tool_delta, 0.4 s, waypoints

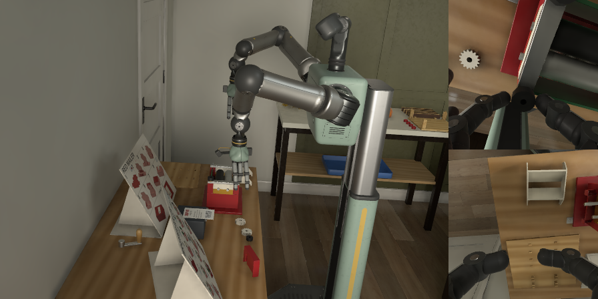R 79 601 2093, 0 100 0, -3 0 -100, 27, tips 0 -23 129, 23 102 129, 0 21 130, -23 102 129. L 95 763 1710, 1 100 1, -19 -1 98, 26, tips 0 22 143, 23 -79 144, 0 -21 146, -23 -79 144. Base. Camera 909, 2 35 94, 100 -6 0

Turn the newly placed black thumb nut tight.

R500500500500500500499t500500500i500499501m500500500r500499501 L500500500500500506489t500494501i500477485m500506501r500477485 B500500500
